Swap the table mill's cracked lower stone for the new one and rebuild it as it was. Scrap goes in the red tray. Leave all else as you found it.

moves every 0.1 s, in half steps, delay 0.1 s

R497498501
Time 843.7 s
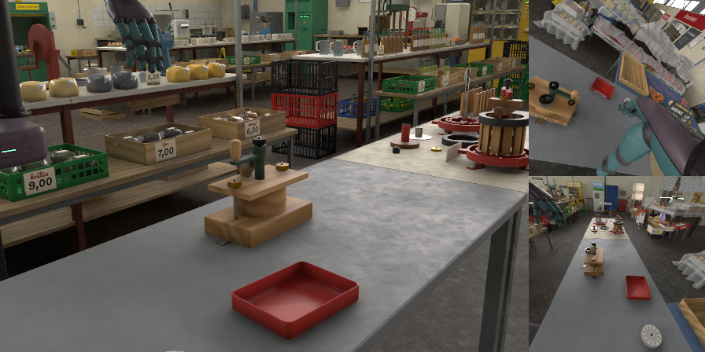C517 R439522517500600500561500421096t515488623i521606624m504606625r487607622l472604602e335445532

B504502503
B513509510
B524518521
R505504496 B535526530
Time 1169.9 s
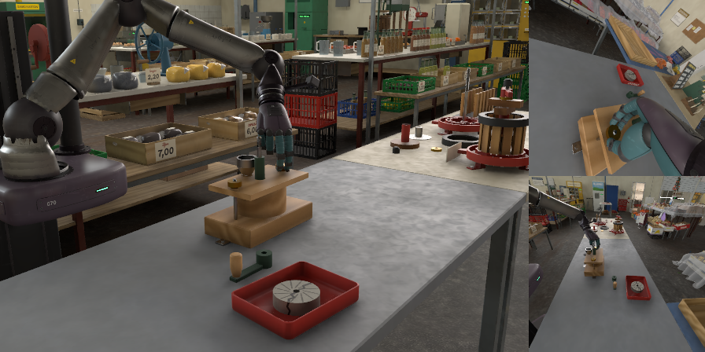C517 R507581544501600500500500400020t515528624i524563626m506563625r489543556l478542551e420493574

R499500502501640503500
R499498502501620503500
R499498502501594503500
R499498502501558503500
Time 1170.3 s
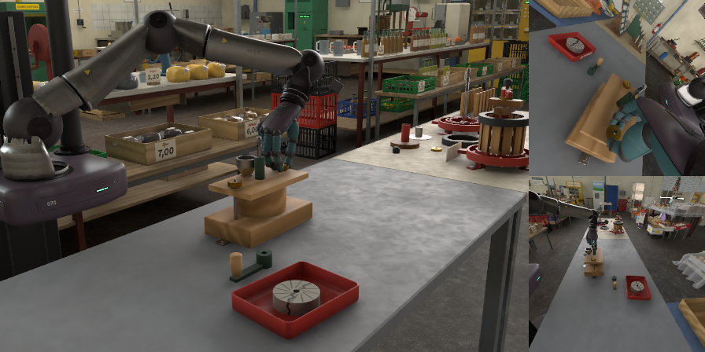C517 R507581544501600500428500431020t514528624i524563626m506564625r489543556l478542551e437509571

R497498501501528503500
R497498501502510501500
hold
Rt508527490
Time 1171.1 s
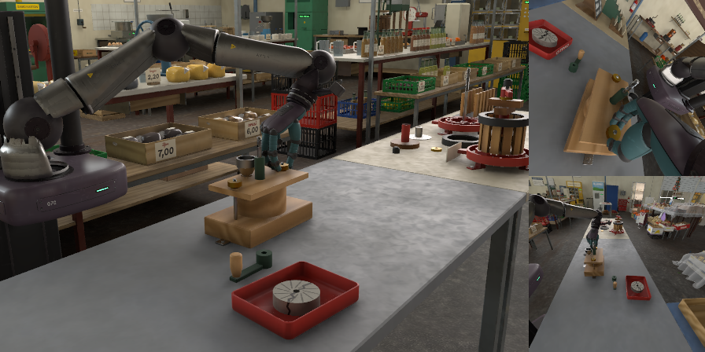C517 R507581544500600500416500447022t514527624i524564626m506564625r489543556l478542551e443513567

R499498502500454500500t500496500i500504500m500504500
R496498502500418500500t501492500i499510500m500508500r500499504l500499503
R496498502500388500500t501494500i500508499m500508499
R495496501499366502500t501497500i500504499m500504500r500498507l501498506
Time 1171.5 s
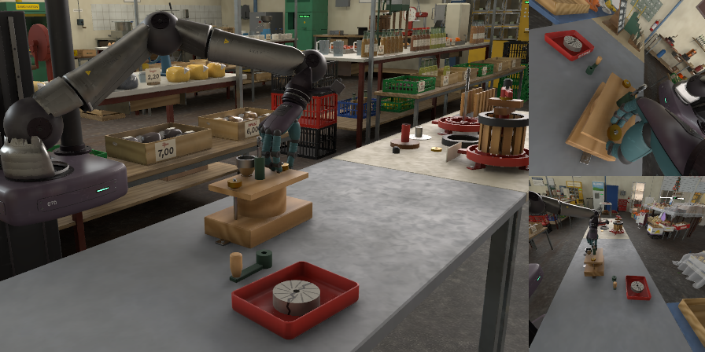C517 R508581544501600501437501422035t514521624i524572626m506571625r490542558l478541553e438510571

R496496502497356501500
R496498502497354501500r500500503l500500503
R496500502498356499500r500500502l500500502
R496500502498376499500r500500502
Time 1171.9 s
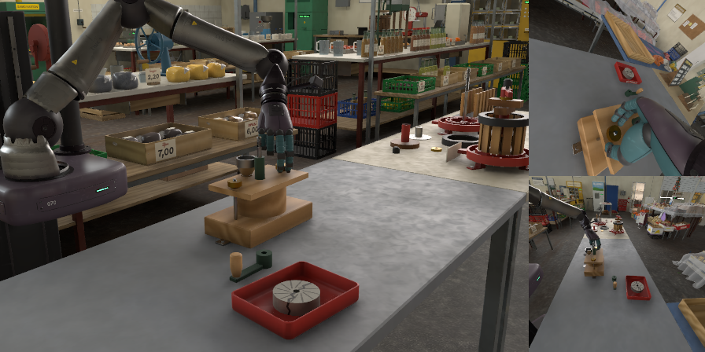C517 R508581544500600501517501401039t515520624i524574625m506574625r490541563l478540558e421494573

R495498504498402499500
R495498504498438499500r500500502l501500501
hold
hold
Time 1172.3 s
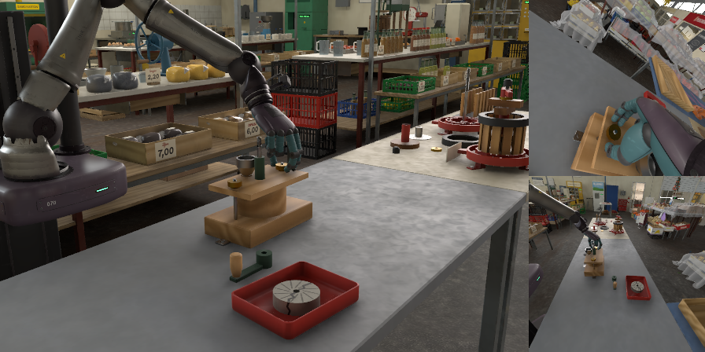C517 R507581544500600500566500425039t515520624i524574625m506574625r490541566l478539559e411483565

hold
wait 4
R499500497
hold
hold
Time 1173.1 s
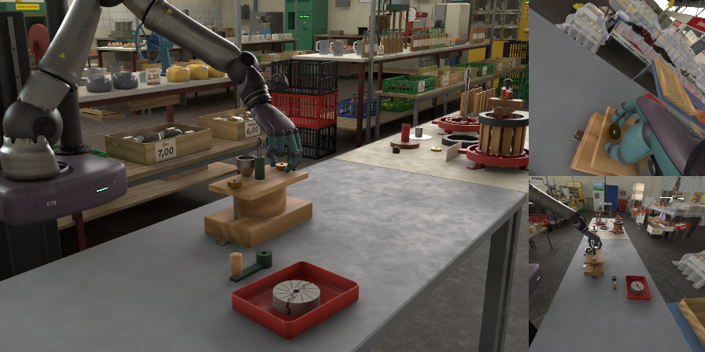C517 R507581544500600500568500426039t515520624i524574625m506574625r490541566l479539559e411483564

hold
Rt500503500i499497500m500496500
Rt500504500i499496500m500495500
Rt500504500i500496500m500495500
Rt500504500i500496500m500495500
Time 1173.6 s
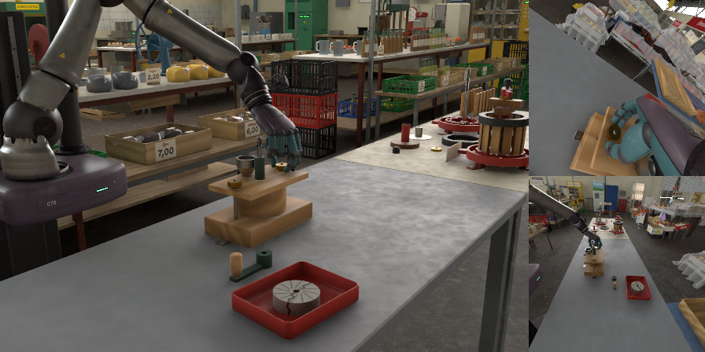C517 R507581544500600500568500426032t515523624i523570625m506570625r490541566l479539559e411483564

Rt500503500i500496500m500495500
Rt500503500i500496500m500495500
Rt500504500i500496500m500499499
Rt500499500i500496500m500500499
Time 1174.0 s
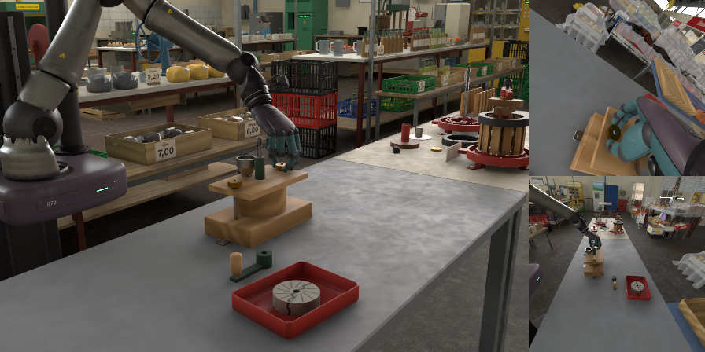C517 R508581544500600500568500426024t515526624i524565625m506565626r490541566l479539559e411483564

Ri500498500
Rt500509498i499497499m500494498r500500499l500500499
Rt501519495i499492497m500490497r500500497l500500497
Rl501500497
Rt502519494i499491497m500490496r500500497
R496498500500512500500r500500497l501501498
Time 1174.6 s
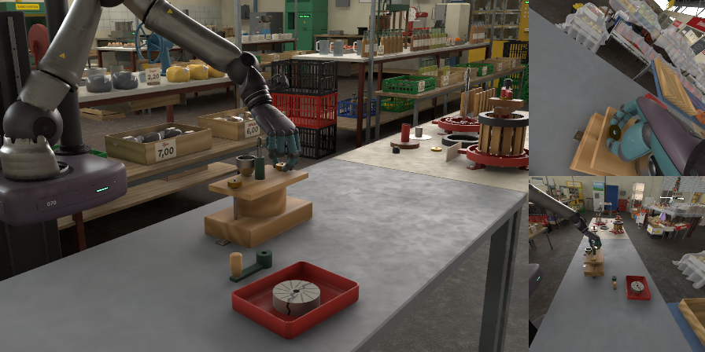C517 R508581544500600500568500426021t515528624i524564625m506565625r490541564l479539557e411483564

R497498498500532500500t502519494m499489496l501500498
R498498499500564500500t502520494m499489496r500500497l500500498
R498498499500592500500t503522493i498490497m499487495l500500498
R497498498500610500500t505525491i497489496m500486494r500501497l500500498
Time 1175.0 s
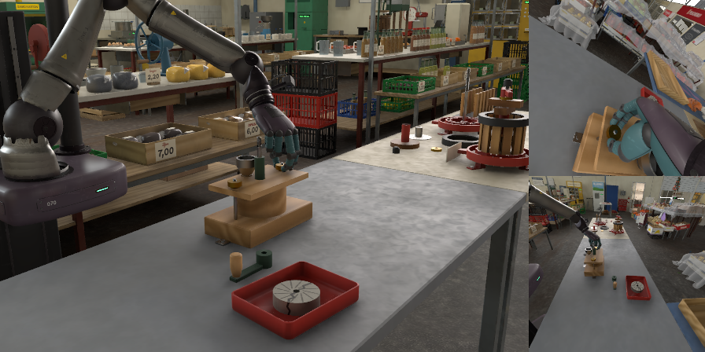C517 R508581544500600500554500416021t513528624i524563625m506564625r490540561l479540555e413485568

R495498497500616500500t509526491i497488496l500501498
R497496501500600500500t511526491r500501498l500501498
R499498502500578500500t514525491r500501498
R496498502500548500500t518526491m499486494l500501499
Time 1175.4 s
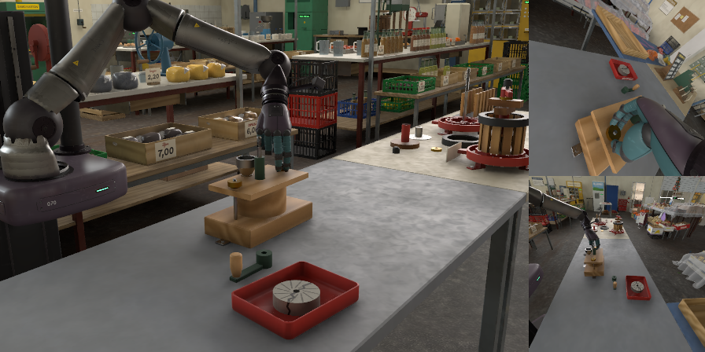C517 R507581544501600500491500400018t505530623i524562624m507563625r490541558l478541552e424498575

hold
R499496502502508501500t521524491r500501499
R503496499t520523492i496485495m499490496
hold
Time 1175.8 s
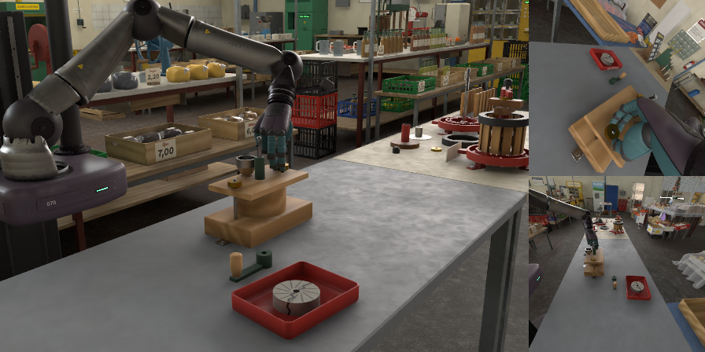C517 R506581544500600500470500405014t507532622i524564625m506560624r490542556l478541551e428502575

Rt515520493i497486495m499493496
Rt507508498i500494498m500497499
R505494499t500499500i501501500m501501500
R505484499t500497500i501503500m501503500
R505472499t501496500i500504500m501505500
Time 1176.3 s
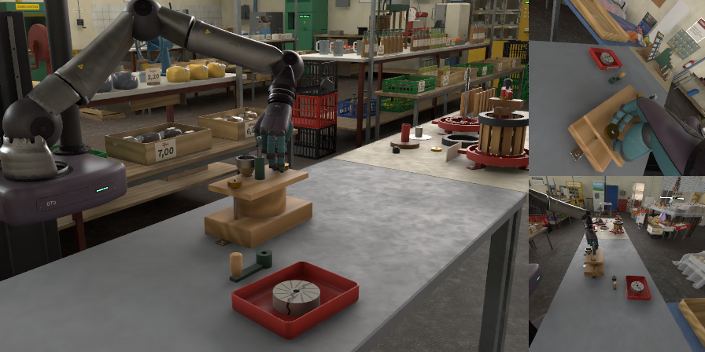C517 R506581544500600500470500405016t506532622i524565625m506560624r490543556l478542551e428502575

R503442495501494498500t505485501i500514500m500515500r500499504l500499503
R499414490500488500500t507482501i499514500m500520500
R493390473500470500500t506487501i499509500m500514501r500497504l501498506
R490384454500448500500t504495501m500505501r500499505
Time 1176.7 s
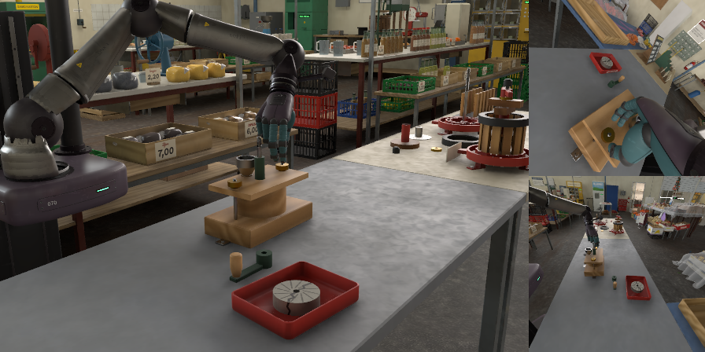C517 R507573544500600500472500404044t511518623i524578625m507576625r490542559l478541553e426498573

R486400429500418500500r500499505l500500503
R481428410500392500500m500499500r500501503l500500502
R480462397500376500500r500500502l500500502
R480492393498370499500
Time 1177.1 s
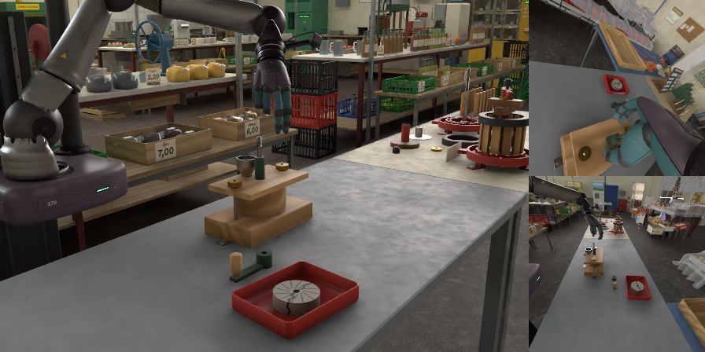C517 R506555533500600501516501401053t514513624i524581625m507581625r490540564l478540558e412483563

R482510405499384497500r500500501
R483520423499402497500
R488524435499418497500
R487526439499426497500
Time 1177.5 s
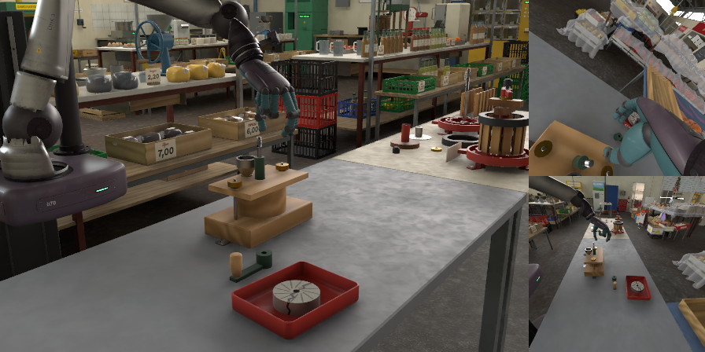C517 R503555516499600501577501436053t514513624i524581625m507581625r490540566l478539559e398471543

R489528440499430497500
R488528442501434498500
R489530444501436498500
R491532445500436500500
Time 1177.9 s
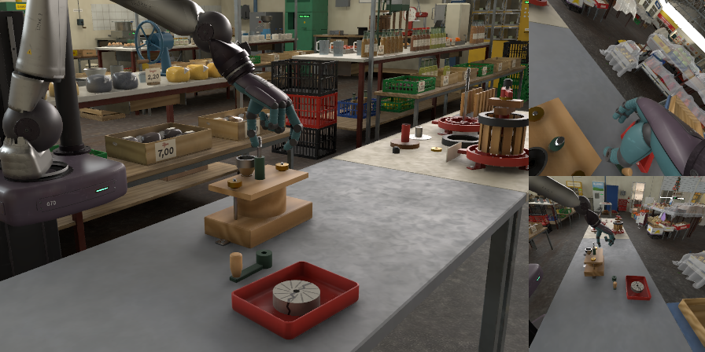C517 R501561506499600500597501475053t514513624i524581625m507581625r490540566l478539559e398470531

R490540443498432499500
R488548437499426497500
R488554435502422497500
R486570429502416497500e563546398
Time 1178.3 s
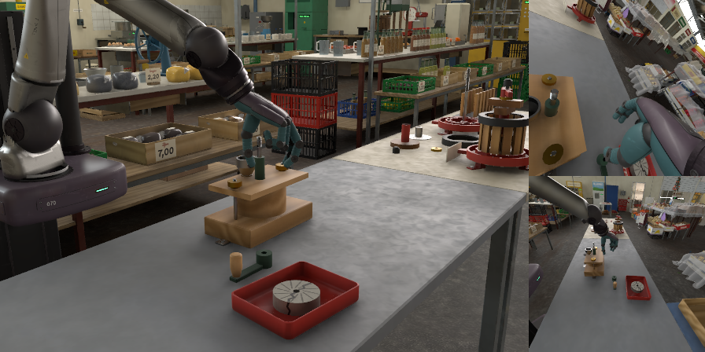C517 R500568496498600500599502515053t514513624i524581625m507581625r490540566l478539559e403472518

R486588422501408498500
R486602429501416498500
R488604442501434498500
R490586466501458498500
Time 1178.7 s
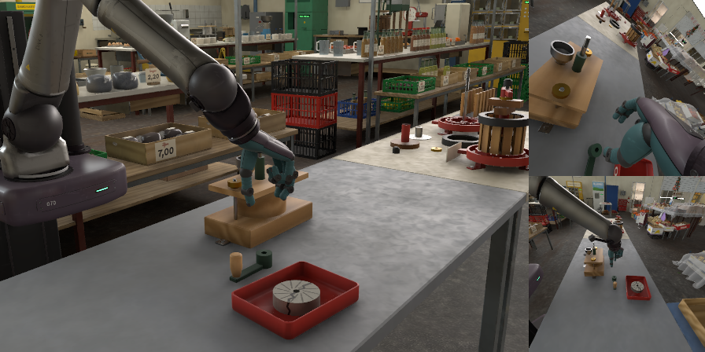C517 R498580485499600500581501558053t514513624i524581625m507581625r490540566l478539559e415482499

R491562483498478499500
R496534495
R497516498
hold
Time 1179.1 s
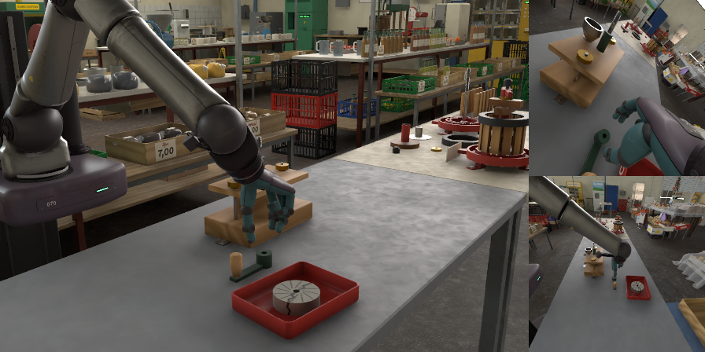C517 R497595479500600500564500577053t514513624i524581625m507581625r490540566l478539559e421490490

hold
hold
R497508501t501505500i500495500m500495500
R496518500
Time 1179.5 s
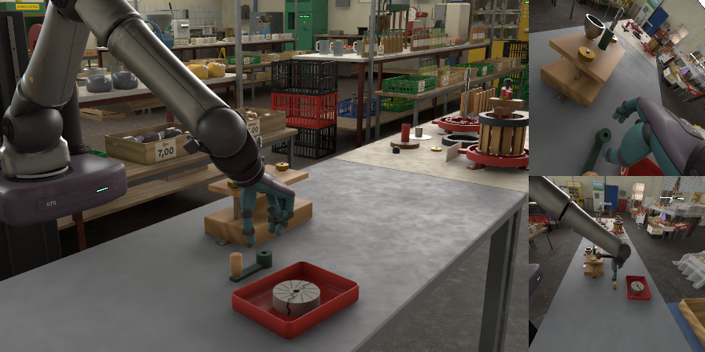C517 R497596478500600500564500577052t514513624i523580625m507581625r490540566l478539559e421490489

R496536500t500505500i500495500m500495500
R496546500t500507499
R496546500t500500499i500499500m499500500
R497534501t500499500m499500500
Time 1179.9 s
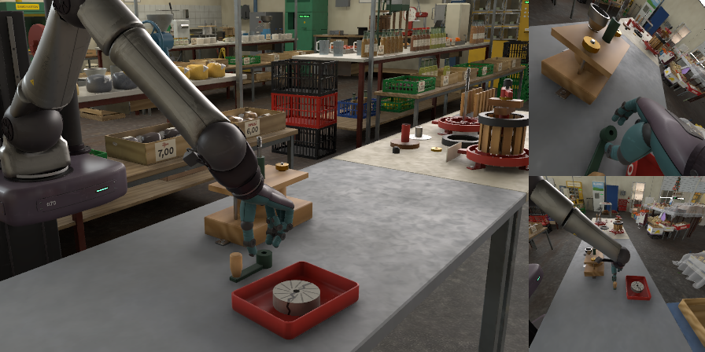C517 R497603478500600500564500577039t515521624i523575625m507575625r490540566l478539559e423493487

R497520501
hold
Rm501500500
hold
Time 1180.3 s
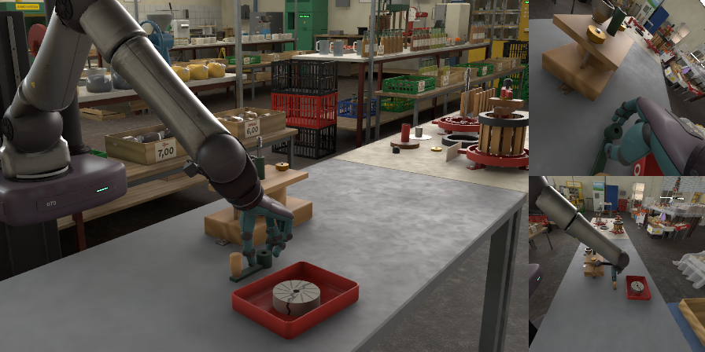C517 R496606478500600500564500576042t515518624i523575625m506575625r490540566l478539559e424495485

hold
Rt500505500i500495500m500495500
hold
Ri500495500m500495500
Rt500504500i500495500m500495500
Rt500504500i500495500m500495500
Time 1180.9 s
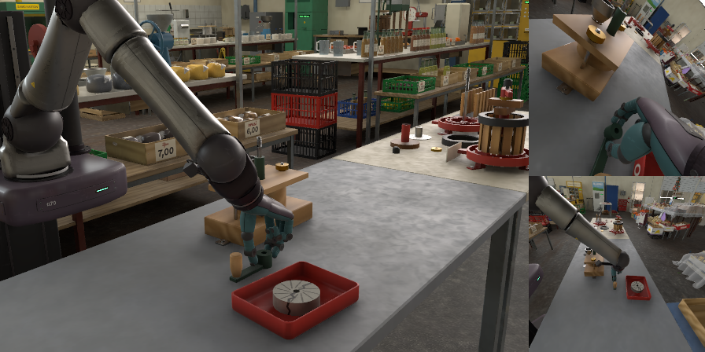C517 R496606478500600500564500576032t515523624i523570625m506570625r490540566l478539559e424495485

Rt500504500i500495500m500495500
Rt500504500i500495500m500495500
Rt500504499i500498499m500498499
Rt501515496i499493498m499494497r500500498l501500498
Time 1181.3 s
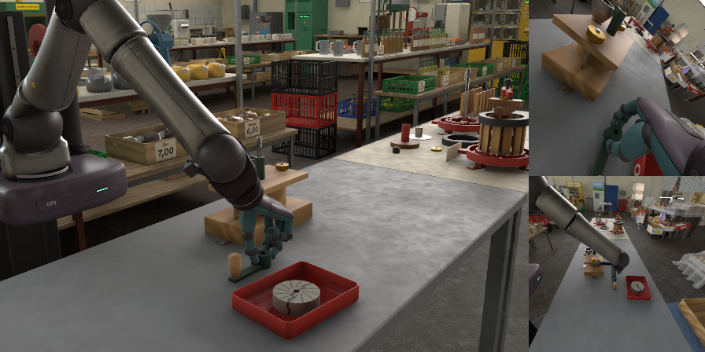C517 R496606478500600500564500576025t515525625i524565626m507565626r490540566l478539559e424495485

Rt502526491i498489496m499489495r500500497
R498492499t503528490i498487496m499487495l501500497
R498478499t502524492r500500497
R499452502t501518495i499491497m500490496r500500497l500500498e489478522
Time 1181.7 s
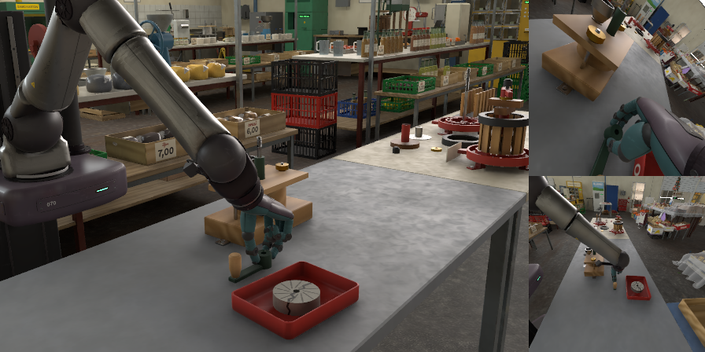C517 R496606478500600500564500576021t515528624i524564625m506565625r490540563l479539557e424495485

R498422508l500500498e480464534
R498394520t502521493m500490496r500500497l500501498e471450545
R497374533t502524492i498490497m500489496l500501498e459444553
R496368546500498500500t502527491i498489497m500487495r500501497l500501498e455442560
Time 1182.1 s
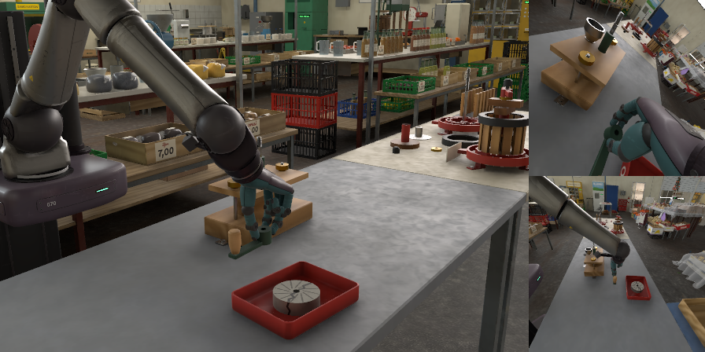C517 R497592480500600500565500576021t515527624i524563625m506565625r491540559l479540554e421489491

R495370562t503528490i498488496l500501498
R494376573l500501498
R494382585502498501500t502527490r499501499
R493388594502496501500
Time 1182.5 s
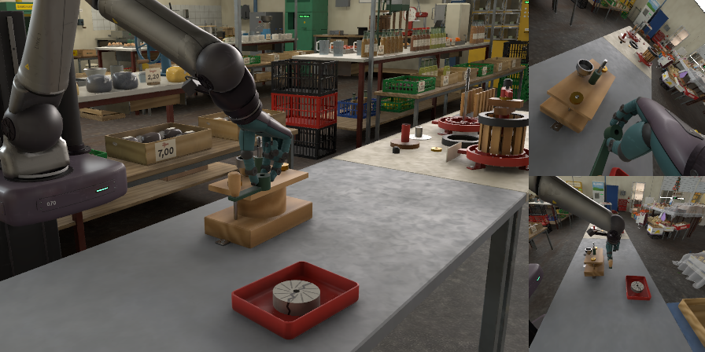C517 R496569491500600500564500577021t515528624i524563625m506565625r491541557l478541552e412479502

R495396602
R493408610499496502500r500501499
R493418617499496502500
R493438614500496500500
